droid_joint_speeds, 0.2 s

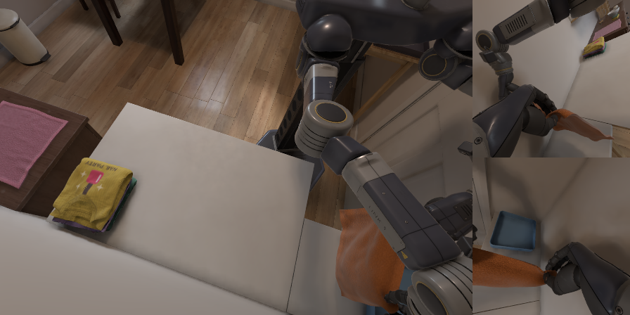R joints 15 106 -88 23 109 -79 -27, 699 -174 1102, -11 -8 -99, 79 60 -14, 4, tips 19 39 122, 21 57 124, 4 60 125, -12 55 121, -27 57 109. L joints 22 98 -80 77 112 -48 -19, 541 -83 1102, 10 -29 -95, -31 90 -31, 4, tips 16 -41 122, 21 -59 126, 4 -61 126, -13 -55 122, -27 -56 109. Torso joints 548. Base. Camera 573 -528 1615, -40 11 -91, 10 99 7

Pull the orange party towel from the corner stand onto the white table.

[0.00, 0.00, 0.00, 0.00, 0.00, 0.00, 0.00, 1.00, 0.000, 0.000, 0.000, 0.000, 0.000, 0.000, 0.000, 0.000, 0.000, 0.000, 0.000, 0.000, 0.000, 0.000, 0.000, 0.00, 0.00, 0.00, 0.00, 0.00, 0.00, 0.00, 1.00, 0.000, 0.000, 0.000, 0.000, 0.000, 0.000, 0.000, 0.000, 0.000, 0.000, 0.000, 0.000, 0.000, 0.000, 0.000, 0.000, 0.000, 0.000, 0.00]
